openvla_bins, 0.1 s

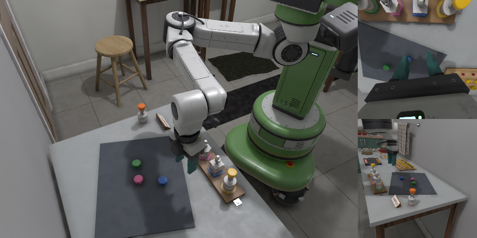R 21 132 831, 0 72 70, 65 53 -54, 45. Base. Camera 802, 1 -71 -70

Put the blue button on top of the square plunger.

113 133 135 128 128 128 122 128 128 128
